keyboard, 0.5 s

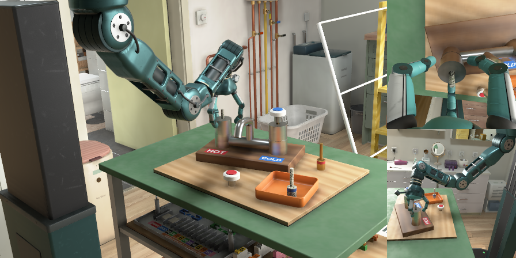R 65 497 1535, 0 100 -1, 42 0 -91, 72, tips 0 -44 153, 39 22 153, -38 22 152. Base. Camera 631, -2 32 95, 100 6 0

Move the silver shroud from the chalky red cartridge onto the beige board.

> f4 x7 thumb 0 4 0 index -4 -3 0 middle 3 -1 1
